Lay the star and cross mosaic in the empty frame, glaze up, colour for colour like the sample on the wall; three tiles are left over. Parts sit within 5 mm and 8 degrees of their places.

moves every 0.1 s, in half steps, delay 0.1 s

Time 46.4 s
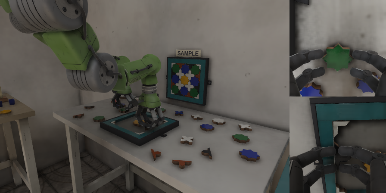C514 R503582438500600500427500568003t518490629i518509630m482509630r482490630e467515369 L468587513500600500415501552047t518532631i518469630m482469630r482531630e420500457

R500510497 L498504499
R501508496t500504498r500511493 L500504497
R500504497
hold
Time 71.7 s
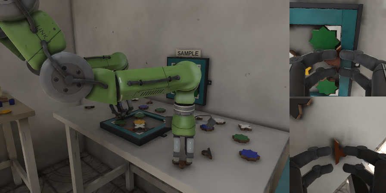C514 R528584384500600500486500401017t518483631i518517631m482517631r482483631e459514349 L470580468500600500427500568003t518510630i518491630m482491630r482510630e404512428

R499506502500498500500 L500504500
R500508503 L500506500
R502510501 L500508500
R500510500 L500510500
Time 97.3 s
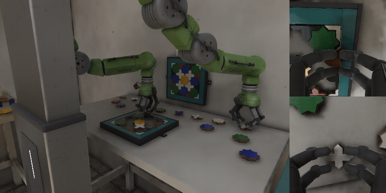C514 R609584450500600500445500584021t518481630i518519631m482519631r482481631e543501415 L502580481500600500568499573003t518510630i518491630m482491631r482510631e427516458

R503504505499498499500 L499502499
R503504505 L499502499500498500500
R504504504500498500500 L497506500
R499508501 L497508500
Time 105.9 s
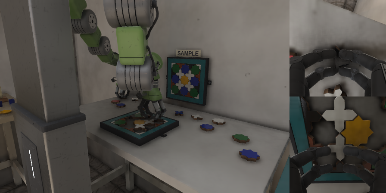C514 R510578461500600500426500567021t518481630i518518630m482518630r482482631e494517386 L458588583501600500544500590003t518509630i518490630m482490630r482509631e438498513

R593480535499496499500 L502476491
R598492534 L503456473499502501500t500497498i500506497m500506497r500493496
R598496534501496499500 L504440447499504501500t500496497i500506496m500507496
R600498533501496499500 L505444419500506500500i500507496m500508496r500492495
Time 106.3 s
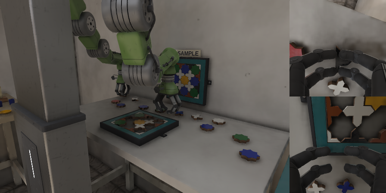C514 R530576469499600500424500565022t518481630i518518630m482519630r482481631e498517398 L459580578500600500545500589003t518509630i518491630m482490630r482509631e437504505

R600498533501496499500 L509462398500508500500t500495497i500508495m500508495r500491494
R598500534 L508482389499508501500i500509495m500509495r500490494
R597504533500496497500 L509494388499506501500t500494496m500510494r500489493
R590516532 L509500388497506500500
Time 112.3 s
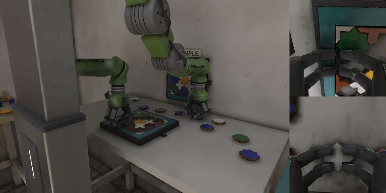C514 R565588483500600500420500560012t518486630i518514631m482514631r482486631e520509423 L471582448500600500568500573010t518513630i518487630m482487630r482513631e395511461

R500496497t500503499i500495497m500494497r500507497 L505460563500480500500m500494500
R500492497i500494497m500493497 L505468588500470500500
R499490499t500504499i500493497m500492497r500508496 L508482599503464500500
R496484499t500505498i500492496m500491496r500509495 L509492607503460500500
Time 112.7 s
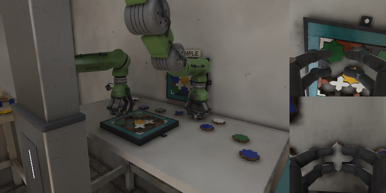C514 R565587483500600500420500560012t518486630i518514631m482514631r482486631e520509423 L472576468500600499550501587022t518519630i518481630m482481631r482519631e396511452

R491474498t500505497m500491495r500510494 L509496607503460500500
R473456492t500506497i500491495m500490495r500511494 L507500609503460500500
R449446482500502500500t500506496i500490494m500489494r500512493 L507500609503462500500
R424454474t500507496i500489494m500488494r500513493 L507498609501460501500
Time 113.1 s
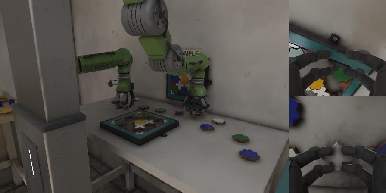C514 R560579481500600500420500560012t518486630i518514631m482514631r482486631e515511418 L474576488500600499526501596022t518519630i518481630m482481631r482519631e408513448

R405470471500502500500i500488493m500487493r500514492 L507498609501460501500
R399486469500504500500t500508496i500487493 L509498607503460500500
R396496469499504501500t500508495i500486492m500486492r500515491 L509498607503462500500
R395500468499504501500t500509494m500485491r500516490 L509500610503460500500
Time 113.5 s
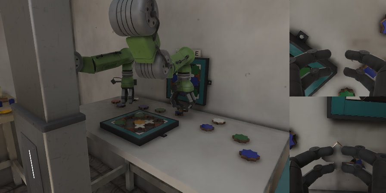C514 R539575475501600500422500562012t518486630i518514631m482514631r482486631e503515407 L476575511500600499498501600022t518519630i518481630m482481631r482519631e422514456

R398500467499504501500i500485491 L509500610504460501500
R398502467499504501500 L509498607503460503500
R396500469 L510496608501460501500
R396500469500504503500 L510498608501462499500
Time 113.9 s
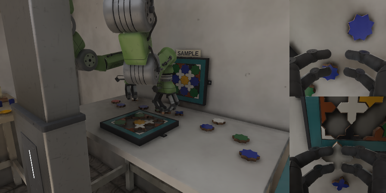C514 R518575469501600500423501564012t518486630i518514631m482514631r482486631e496517395 L478576534500600499469501595022t518519630i518481630m482481631r482519631e433513472

R398500467 L509498607503462500500
R396502466499504501500 L509500607503460500500
R398502467500504500500 L510502606503460500500
R403508470 L510514597503462500500
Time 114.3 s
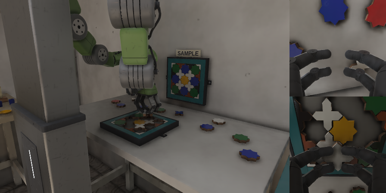C514 R496575462501600500425501567012t518486630i518514631m482514631r482486631e494517385 L479576557500600499444501583022t518519630i518481630m482481631r482519631e441507491

R413514471500502503500 L510526584503466500500
R434520478 L507534558503474500500
R455522484500502503500 L503534532503480500500
R475514491i500486492m500485492r500516491 L501522511
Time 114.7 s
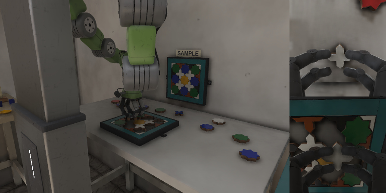C514 R481579458501600500426501568012t518486630i518514631m482514631r482486631e496518382 L480584571500600499428501569022t518519630i518481630m482481631r482519631e446500505

L501506501503496500500
hold
hold
Rr500515491
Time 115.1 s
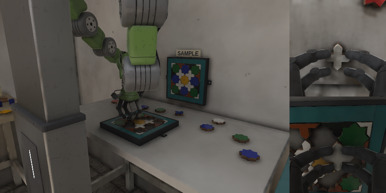C514 R481580458500600500426500568012t518486630i518514631m482514631r482486631e496518382 L480584571500600500427500569022t518519630i518481630m482481631r482519631e447500505

Rm500486492
L501498499
L503498497
hold
hold
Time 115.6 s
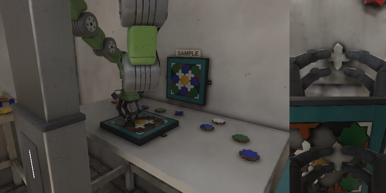C514 R481580458500600500426500568012t518486630i518514631m482514631r482486631e496518382 L481584571500600500427500569022t518519630i518481630m482481631r482519631e447500505

hold
R500502497 L499500499
R500504497 L500504500
R500508500 L500508500
R500510500 L500510497
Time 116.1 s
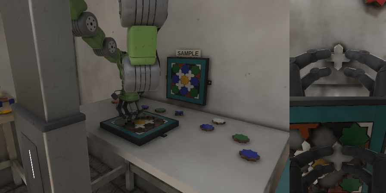C514 R481580458500600500426500568012t518486630i518514631m482514631r482486631e496518382 L481585571500600500427500569022t518519630i518481630m482481631r482519631e447499506

R500510497 L500510497
R500510497 L500508497
R500510497 L500506497
R500510497 L498506496
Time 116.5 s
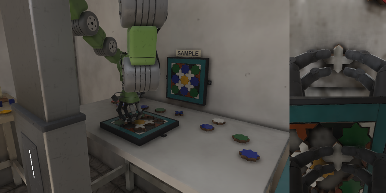C514 R481583458500600500426500568012t518486630i518514631m482514631r482486631e496518382 L481587571500600500427500569022t518519630i518481630m482481631r482519631e448499506

R499508499 L499502499
hold
hold
L500498497
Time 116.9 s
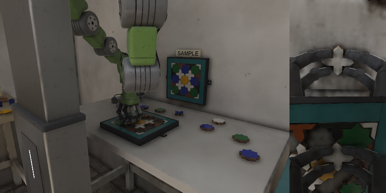C514 R481584458500600500426500568012t518486630i518514631m482514631r482486631e496519382 L481588571500600500427500569022t518519630i518481630m482481631r482519631e448499507

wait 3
L500496497
hold
hold
Rt500508495i500488493m500487493r500513493 Lt500498500i500501500m500501500r500498499
Rt500504498i500494497m500494497r500506497 L500500497t500494500i500505500m500505500r500495499
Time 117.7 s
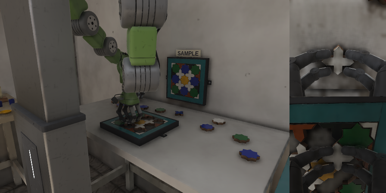C514 R481584458500600500426500568012t518486630i518514631m482514631r482486631e496519382 L481588571500600500427500569022t518519630i518481630m482481631r482519631e448499506

Rt500499500i500500501m500500501r500500501 Lr500495500
R501496499i500501500m500501500r500499500 Li500505500m500505500r500495500
R503488497t500498500i500502500m500502500r500498500 Lt500497500i500504500m500504500r500496500
R511478494t500496500i500504499m500505499r500495499 L498496496t500499498i500505497m500505497r500495497
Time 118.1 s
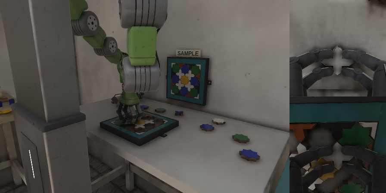C514 R481583458500600500426500568013t518485630i518514631m482514631r482485631e496518382 L481588571500600500427500569012t518514631i518485631m482486631r482514631e448499506

R536464487500498500500t500491501i500509500m500509500r500491500 L498488496
R563458478t500487502i500514500m500514500r500487500 L500476492t500499498i500505497m500505497r500495497
R588468471500496500500t500487501i500514500m500513500r500487500 L503454470t500498498
R600482466 L506440446t500497498i500505497m500506497r500493496
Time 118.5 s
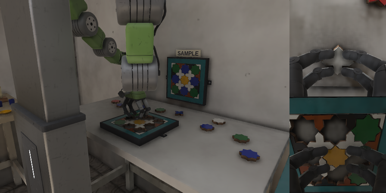C514 R493576454499600500425499566039t518472632i518527631m482527631r482473631e495517377 L481583569500600500427500569012t518515630i518486630m482486630r482514631e446501502

R606492463500496497500t500497499 L508446419t500496498i500506497m500507496r500492495e477536423
R606498463500494497500t500499499 L509464400i500507497m500508496r500491495e474540418
R609500466500494497500 L511484389t500495498i500508496m500509495
R609502466500494497500 L511496389t500495497i500509495r500490494
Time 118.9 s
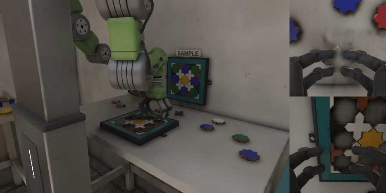C514 R518575446499600501423499563047t518468631i518532631m482531631r482469631e489515375 L483575547500600501427499569012t518514630i518486630m482486630r482514630e441509485

R609502466 L512502387t500494497m500510495r500489494
R609500466499496499500 L511500389i500510495m500511494r500488493
R607498464499494499500 L511500389t500493496i500511494m500512493r500487492
R607498464498494496500 L511500386i500512493m500513493r500486492
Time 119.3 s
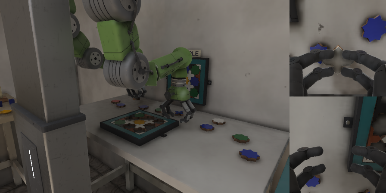C514 R538575440498600501421498561048t518468631i518532631m482531631r482469631e488515382 L485575527500600501427499569012t518514630i518486630m482486630r482514630e434513469

R609500466498494496500 L511500386
R609500466 L511500386t500492495i500514492m500514491r500485490
R609498466499496499500 L512502387t500491495m500515491r500484490
R607498467500494497500 L512502387i500515491m500516490r500483489
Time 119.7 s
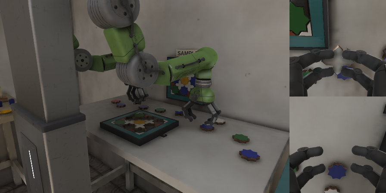C514 R561575433499600500419499558048t518468631i518532631m482531631r482469631e497515391 L488575503500600501427499569012t518514630i518486630m482486630r482514630e425513459

R607500467500494497500 L509502388t500490494i500516490
R606504466499496499500 L511502389m500517489r500482488
R597516469499496499500 L508506395
R586528473500496497500 L509512403
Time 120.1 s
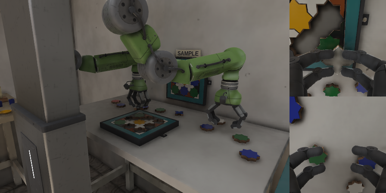C514 R583577426499600500416499555048t518468631i518532631m482531631r482469631e512514397 L491576481500600501427499569012t518514630i518486630m482486630r482514630e418512455

R558536480500496497500 L504520426
R532534488 L503524452
R512522495 L500516473
hold
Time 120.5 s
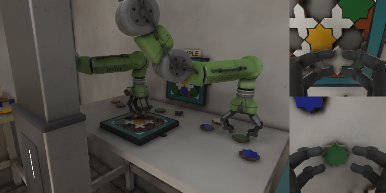C514 R592584423499600500415499553048t518468631i518532631m482531631r482469631e519513398 L492580469499600501427499569012t518514630i518486630m482486630r482514630e416512455

hold
hold
hold
hold
L499500501
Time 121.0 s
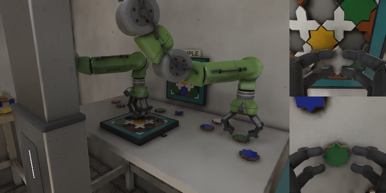C514 R592584423500600500415500553048t518468631i518532631m482531631r482469631e519513398 L492580469500600500427500569012t518514630i518486630m482486630r482514630e416512455

L497502503
hold
hold
hold
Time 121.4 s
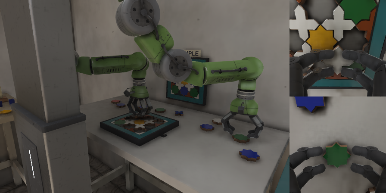C514 R592584423500600500415500553048t518468631i518532631m482531631r482469631e519513398 L492580470500600500427500569012t518514630i518486630m482486630r482514630e416512455

R499500501
R503504503500498500500 L499502499
R504506504 L499504499
R504508504500498500500 L499504499500498500500
R503508503 L499506499
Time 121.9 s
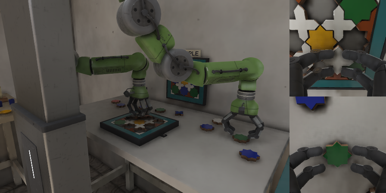C514 R593585424500600500415500553048t518468631i518532631m482531631r482469631e521513399 L492581469500600500427500569012t518514630i518486630m482486630r482514630e416512455

R501508501 L499508499
R499508499 L497510500
R499508499 L497510500
R499506499 L497510500
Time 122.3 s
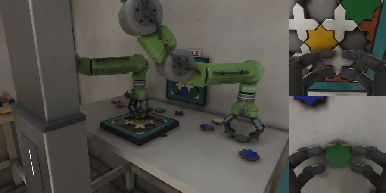C514 R593587424500600500415500552048t518468631i518532631m482531631r482469631e521513399 L492583469499600500427500568012t518514630i518486630m482486630r482514630e417513455

R497504500 L499510499
R497502500
hold
hold
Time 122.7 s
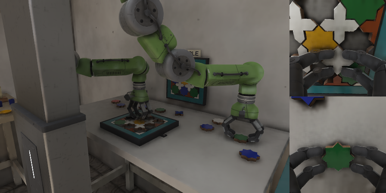C514 R593588424500600500415500552048t518468631i518532631m482531631r482469631e521513399 L492584469499600500427500568012t518514630i518486630m482486630r482514630e417513455

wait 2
Rt500503500i500496500m500496500r500503500 Lt500494496i500511494m500511494r500487492
R499500499t500504500i500495500m500495500r500504500 Lt500498499i500503499m500503499r500497498
Ri500495500m500495500r500505500 Lt500501500i500499500m500499500r500501500
Rt500503500i500498500m500498500r500502500 L497498500t500502500i500498500m500498500r500502500
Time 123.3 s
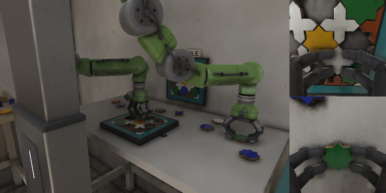C514 R593588424500600500415500552041t518471631i518528631m482528631r482471631e521513399 L492584469500600500427500568012t518514630i518486630m482486630r482514630e417513455

Rt500504499i500495498m500495498r500506498 L497488503t500503500i500497500m500497500r500503500
L498476511t500506500i500494500m500494500r500506500
R497496500i500494498m500494498 L501464538t500510500i500489500m500489500r500510500
R497496500t500503499 L504460568t500514501i500485500m500486500r500514500
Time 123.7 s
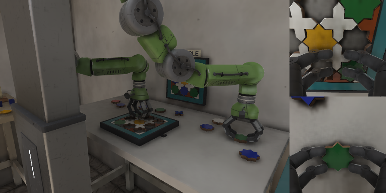C514 R593588424500600500415500552038t518473631i518527630m482526630r482474630e521513399 L492581471500600500427500568021t518519630i518482630m482482630r482519630e417512455

R497494500m500494498r500505498 L506468592m500489500
R500492500t500504498i500494498m500493498r500506498 L506484604t500506501
R499488499t500505497i500493497m500492497r500507497 L506492610501498499500t500502501m500497500
R497484500i500492497r500508497 L508498611
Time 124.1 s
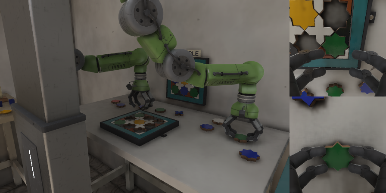C514 R593587424500600500415500552037t518473631i518526630m482526630r482473631e521513399 L493576491500600499427500568047t518532631i518469630m482469630r482531630e425512458

R494480500t500506498i500491497m500491497r500509497 L508500611t500500499
R489472501t500507497i500490496m500490496r500510496 L506504610
R466460505i500489496m500489496r500511496 L504516603
R441452509500502500500t500508497m500488495 L503528589501498501500
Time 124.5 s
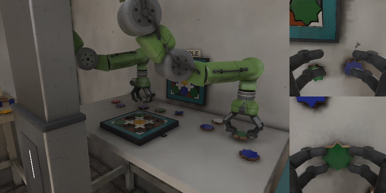C514 R592582425500600500415500552037t518473630i518526630m482526630r482473630e518513398 L495576514500600499426501567048t518532630i518468630m482469630r482531630e436512468

R416460513500504500500i500487495m500487495r500512495 L503536562
R399474514500506500500t500509496m500486494r500513494 L501536535
R392488516499506501500t500510496i500486494m500485494r500514494 L499524513
R390496517500506503500
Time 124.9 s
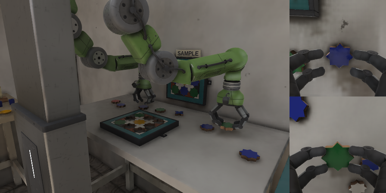C514 R574575428501600500417501555037t518473631i518526630m482526630r482473630e502515393 L496584526500600499426500567048t518532630i518468630m482469630r482531630e440511474

R390500517500506503500t500511495i500485493m500484493r500515493
R392502516501506501500
R393502517500506500500t500510495
R392502516500506503500i500485494r500515494
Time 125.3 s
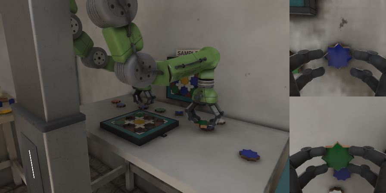C514 R552575431501600500419501559037t518473631i518526630m482526630r482473630e488515384 L496584526500600500426500567048t518532630i518468630m482469630r482531630e441512474

R392500516500506503500
R390500515501506501500
R390500512501506501500
R391500507501506501500
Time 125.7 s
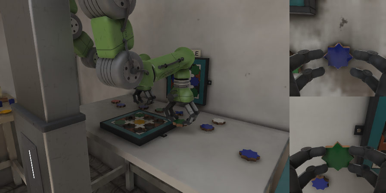C514 R526575435501600500422501563037t518473631i518526630m482526630r482473630e482513371 L496584526500600500426500567048t518532630i518468630m482469630r482531630e441512474

R393502506501506501500
R393504503500506503500
R398506500500506503500
R408512498
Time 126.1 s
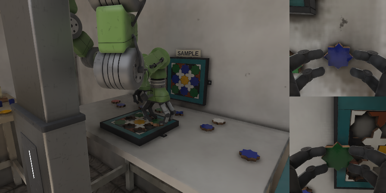C514 R507575436501600499425501566037t518473631i518526630m482526630r482473630e489512361 L496584526500600500426500567048t518532630i518468630m482469630r482531630e441512474

R428520497500504503500
R450522498
R474516499
Rm500485493r500514494
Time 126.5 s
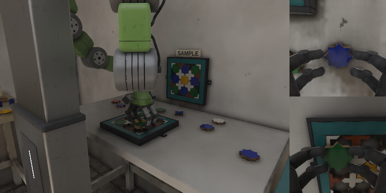C514 R493579436501600499426501568037t518473630i518526630m482526630r482473630e496513359 L496584526500600500426500567048t518532630i518468630m482469630r482531630e441512474

R496500499501500501500
hold
R499498499
L499500499
